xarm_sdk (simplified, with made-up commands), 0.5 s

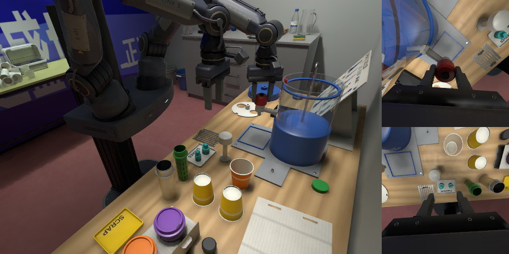R 465 -141 253, 0 0 -100, -26 -97 0, 50. L 590 48 189, 0 0 -100, -95 -31 0, 43. Base. Camera 632 -691 543, -35 76 -55, 93 37 -7
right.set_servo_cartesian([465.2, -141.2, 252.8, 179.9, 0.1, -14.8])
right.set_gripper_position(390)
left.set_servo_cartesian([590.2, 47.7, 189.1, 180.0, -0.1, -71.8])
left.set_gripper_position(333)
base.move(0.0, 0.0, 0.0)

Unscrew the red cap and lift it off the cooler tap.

right.set_servo_cartesian([465.1, -141.2, 252.7, 179.9, 0.1, -14.8])
left.set_servo_cartesian([590.3, 48.1, 189.4, 180.0, 0.0, -62.8])
left.set_gripper_position(262)
base.move(-0.2, 0.0, 0.0)
